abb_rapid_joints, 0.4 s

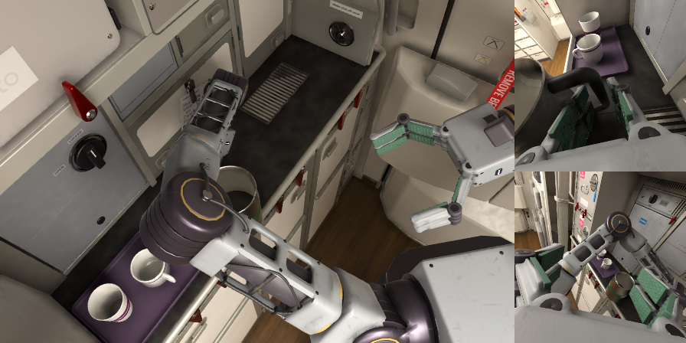R joints 102 7 -47 119 -87 60 31, 188 225 425, -9 92 -37, 100 10 0, 112. L joints -33 133 16 97 108 -114 -21, 426 533 95, -61 49 -63, 62 78 0, 35. Torso joints 498. Camera -32 418 906, 49 -3 -87, -16 -98 -6
T_ROB_R: MoveAbsJ [101.8,7.4,-47.1,119.0,-87.3,59.9,30.7], vmax, fine, tool0;
T_ROB_R: g_MoveTo 111.9;
T_ROB_L: MoveAbsJ [-32.8,133.1,16.2,97.1,107.8,-113.5,-20.5], vmax, fine, tool0;
T_ROB_L: g_MoveTo 34.6;
Set_torso [498.1];

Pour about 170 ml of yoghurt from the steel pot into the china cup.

T_ROB_R: MoveAbsJ [101.6,7.5,-47.1,119.1,-87.3,59.8,30.6], vmax, fine, tool0;
T_ROB_L: MoveAbsJ [-30.9,134.2,11.2,98.7,108.9,-110.0,-20.7], vmax, fine, tool0;
